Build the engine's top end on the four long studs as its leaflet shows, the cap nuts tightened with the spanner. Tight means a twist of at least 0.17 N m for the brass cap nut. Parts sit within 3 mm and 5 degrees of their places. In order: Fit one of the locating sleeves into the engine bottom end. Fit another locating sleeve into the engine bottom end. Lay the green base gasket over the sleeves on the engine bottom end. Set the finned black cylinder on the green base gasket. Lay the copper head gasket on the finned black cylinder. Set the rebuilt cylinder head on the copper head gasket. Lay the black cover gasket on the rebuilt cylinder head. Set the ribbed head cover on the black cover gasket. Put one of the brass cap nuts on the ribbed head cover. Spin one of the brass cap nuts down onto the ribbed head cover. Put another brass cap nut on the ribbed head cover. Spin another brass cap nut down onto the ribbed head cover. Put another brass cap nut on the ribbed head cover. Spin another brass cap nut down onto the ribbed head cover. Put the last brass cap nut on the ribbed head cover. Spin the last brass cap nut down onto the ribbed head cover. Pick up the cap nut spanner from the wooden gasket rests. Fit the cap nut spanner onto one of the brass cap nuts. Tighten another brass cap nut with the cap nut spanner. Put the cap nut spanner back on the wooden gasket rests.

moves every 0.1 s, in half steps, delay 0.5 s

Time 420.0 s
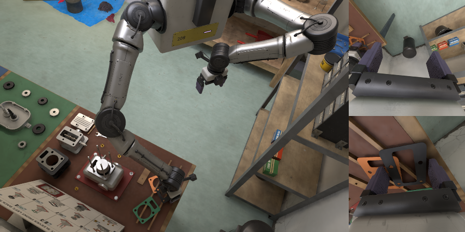C557 R523788335499600503550503414083e463700368 L559713426500600500590500544094e631628418

R500502500499500502497
hold
R500502500498500499497
hold
R500502500500500500497
hold
R500502500500500500497
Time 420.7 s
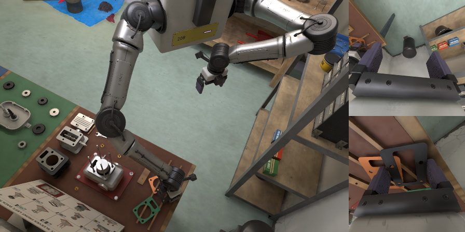C557 R523788335498600503550504414077e463700368 L559713426500600500590500544094e631628418

R500502500498500499497
hold
R500502500500500500497
hold
hold
R500476503
